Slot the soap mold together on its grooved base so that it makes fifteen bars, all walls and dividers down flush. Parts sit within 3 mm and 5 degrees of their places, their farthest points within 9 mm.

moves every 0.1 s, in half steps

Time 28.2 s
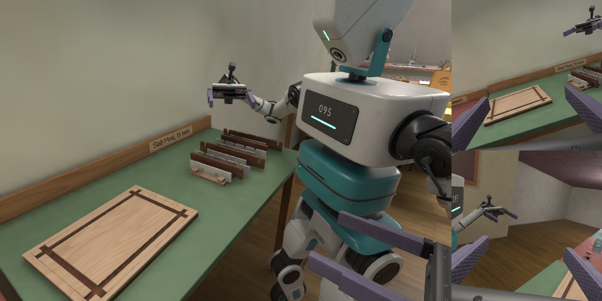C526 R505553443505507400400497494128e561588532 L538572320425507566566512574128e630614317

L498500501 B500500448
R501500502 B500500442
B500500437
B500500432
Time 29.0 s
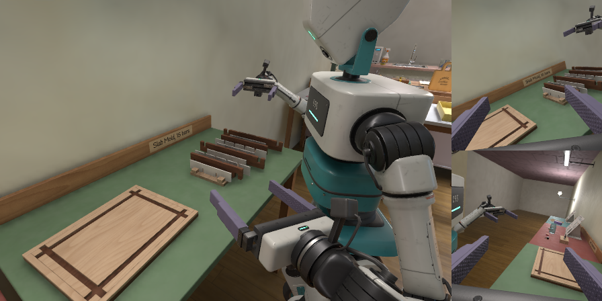C526 R525553478465507406406497534128e612589537 L506572352457507590590512542128e590614313

R500500500500502500500 B500500418
L500500500500500500500 B500500418
R502500499 B500500419
B500500420
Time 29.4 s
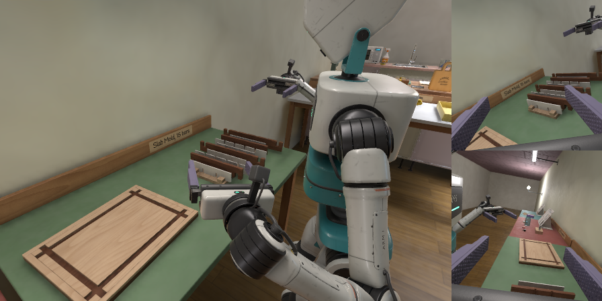C526 R544553494442507419418497558128e643589530 L495572377481507598598512518128e565614318

B500500421
B500500423
B500500427
R500500500500498500500 B500500431
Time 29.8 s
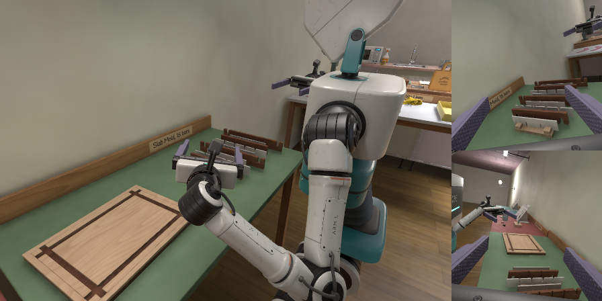C526 R565553505425507434434497575128e670589516 L489572403505507600599512494128e545614329

B500500436
B500500442
R497500499 B500500448
B500500454
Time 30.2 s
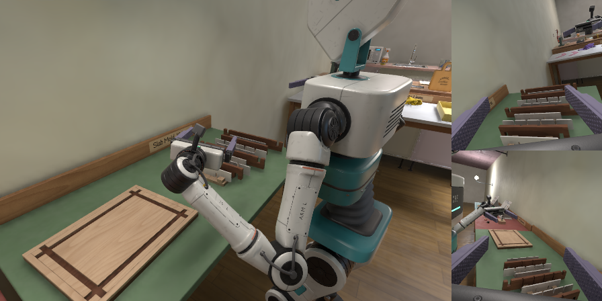C526 R583553510415507449448497585128e687589502 L490572423523507597596512477128e530614340

L499500498 B500500460
B500500467
B500500475
B500500484
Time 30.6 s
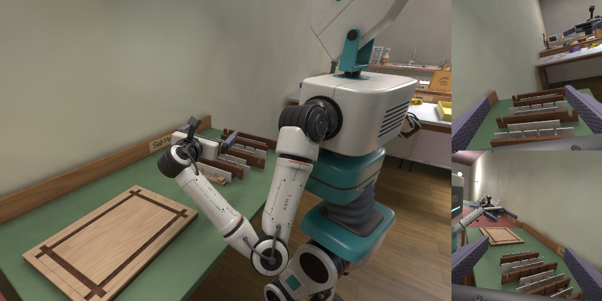C526 R593554511410507458457497590128e696589492 L491572434533507594594512467128e523614348

R497500499 L499500498 B500500492
hold
hold
hold
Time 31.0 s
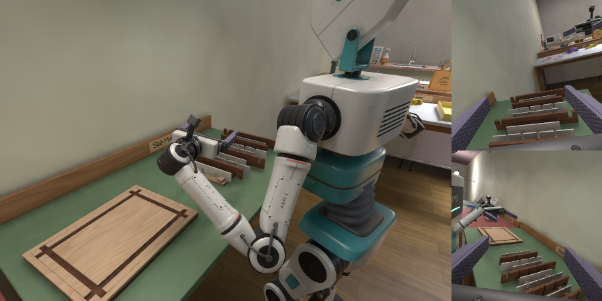C526 R594554511409507459459497591128e698589491 L492572435534507594593512466128e523614349

hold
L502500506500500496492
L505502513499502487483
L514506531495506472500
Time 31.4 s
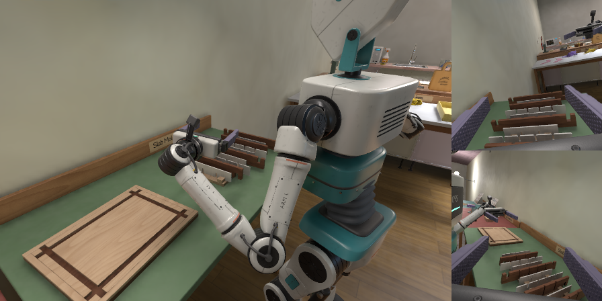C526 R594553511409507459459497591128e698589491 L493572437535505593593505464117e523614349

L523510551492512454475
L531514572486520439500
L539516586476528430491
L543520592466534432500
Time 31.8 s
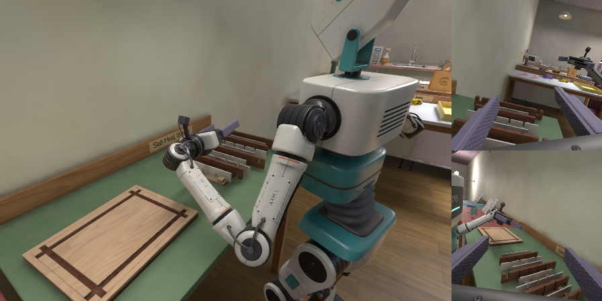C526 R594553511409507459459497591128e698589491 L500576454552497585577458452094e517614352

L543524592459538441492
L543526592451542453500e406474572
L545528590445542464492
L544530588439538477500
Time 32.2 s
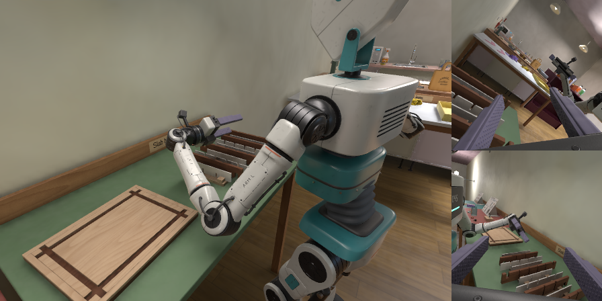C526 R594554511409507459459497591128e698589491 L510582474576505565541419458078e497608368

L541534585434534492491
L535534583431526506500
L533534582433520516492e455434634
L529534579436510528500e473430631
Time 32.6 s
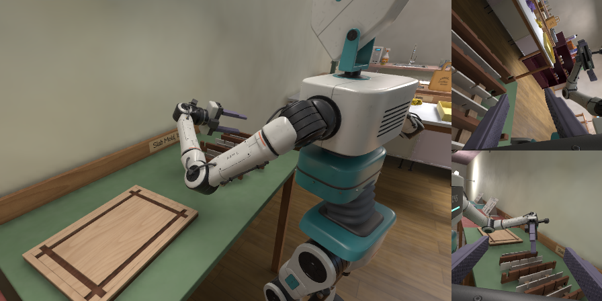C526 R594554511409507459459497591128e698589491 L518589492585535539540409494061e483595396

L526534576439502537491
L521534574447494545500
L517532571453486549492
L513530570461478552500
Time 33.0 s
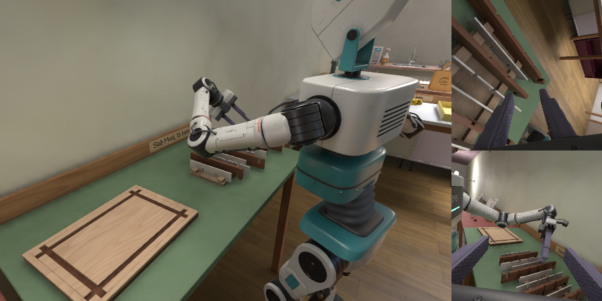C526 R594554511409507459459497591128e698589491 L522597508565573522566432531044e483578421

L510528569468474556492
L508524568476468557500
L506520564484464556491
L506518562492462555500
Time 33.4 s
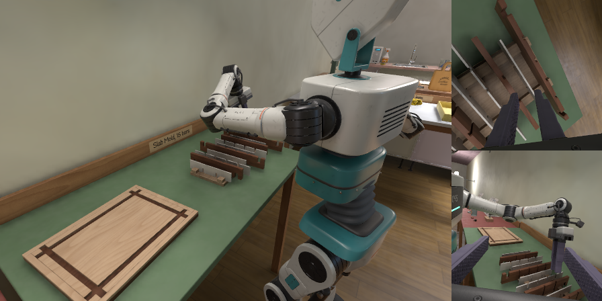C526 R594554511409507459459497591128e698589491 L524602522524595518576470557027e491563439

L504518563496460555500
L504516563503460555500
L504512559511462554500
L502506549514466546500
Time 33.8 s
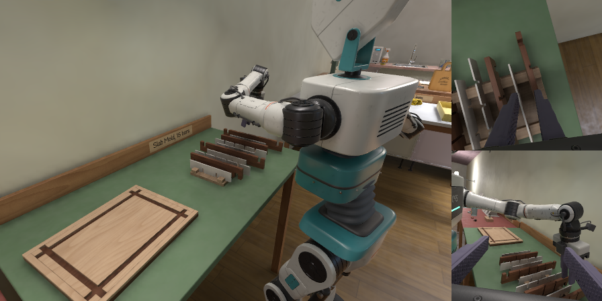C526 R594554511409507459459497591128e698589491 L525605535479595521563496578027e507555452

L502504538514472535500
L503504525509482522500
L503502512504492511500
hold
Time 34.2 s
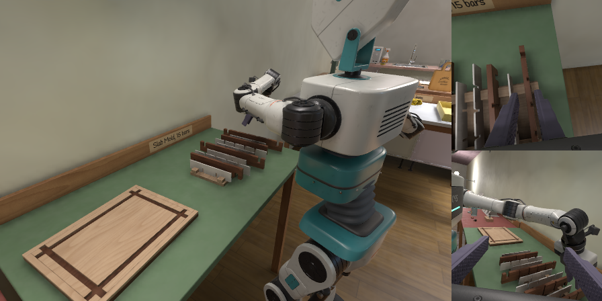C526 R594554511409507459459497591128e698589491 L525605540463590523553500585027e517553457

hold
hold
hold
L503506501500500500500
L503514501
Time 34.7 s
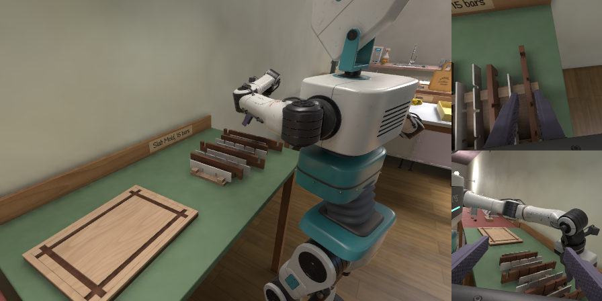C526 R594554511409507459459497591128e698589491 L525606540463590523553500585027e517553457

L504530500
L504544499500498500500
L502554499
L501556502
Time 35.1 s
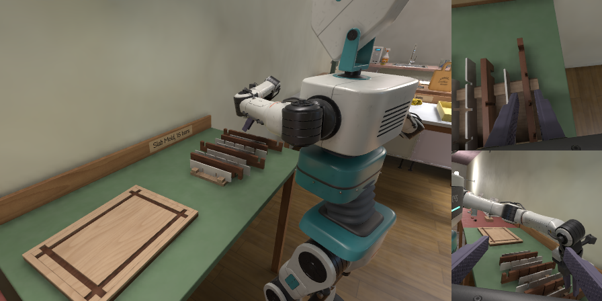C526 R594554511409507459459497591128e697589491 L526614540462590523552500585027e518558457

L502554499e505536496
L502548499
L500534500
L500516500502500499473
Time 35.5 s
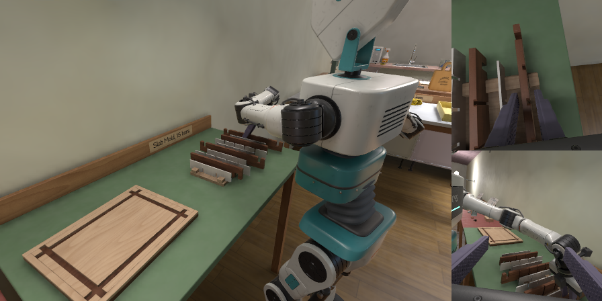C526 R594554511409507459459497591128e698589491 L526624540462590523552500585027e519564456

L500508500
hold
hold
hold
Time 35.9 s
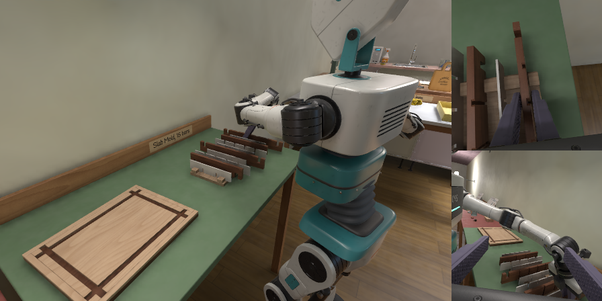C526 R594554511409507459459497591128e698589491 L526626540463590523552500585012e519564456

L500500500
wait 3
L500492500
L500482500
L500464500
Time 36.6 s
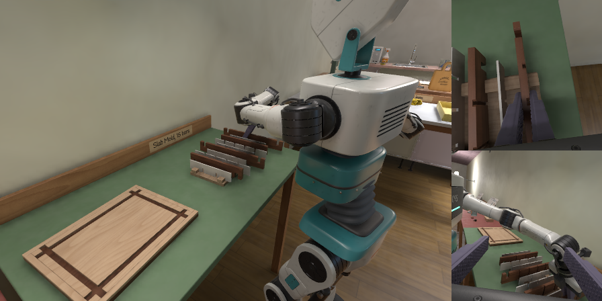C526 R594554511409507459459497591128e698589491 L526624540463590524552499585011e519564456

L500450500
L500442500
L499444496
L488458487502498499500
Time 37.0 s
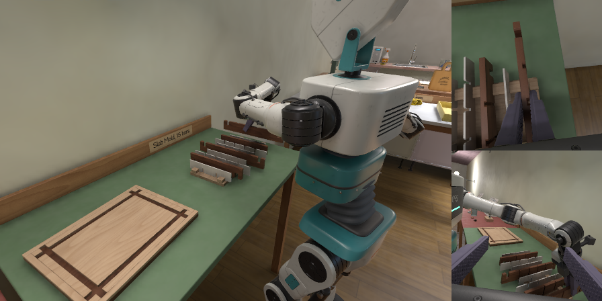C526 R594554511409507459459497591128e698589491 L526612540463590524553499585011e517558457

L477476475504496499500
L456490455507492495500
L439498438510490494500
L426500424514488492500
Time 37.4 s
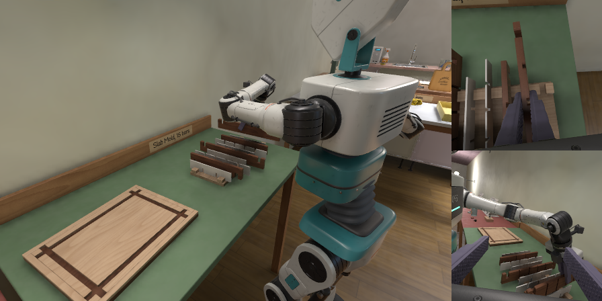C526 R594554511409507459459497591128e698589491 L517609531464589527548493587011e502559449

L421502415513484490500
L419502412512484491500
L421500411512484493500
L425500409513482495500
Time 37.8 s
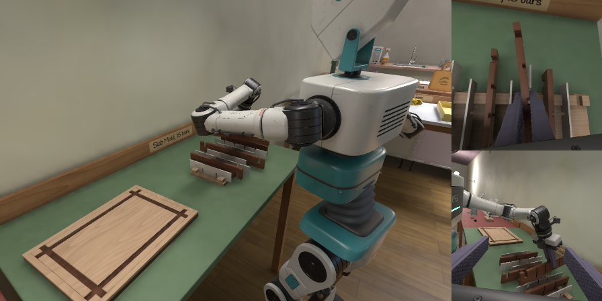C526 R594554511409507459459497591128e697589491 L500609512466588534538480590011e482565428

L426500407511480496500
L425502405509480496500
L427500404509480496500
L431500403509478496500
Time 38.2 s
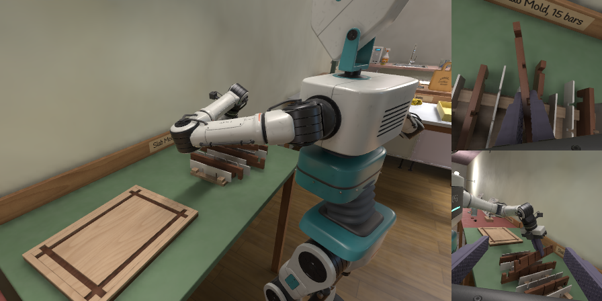C526 R594554511409507459459497591128e697589491 L484609491463586536523471593011e471567404

L434500399507476497500
L437500396504476499500
L441500395504474500500
L444500391503472501500
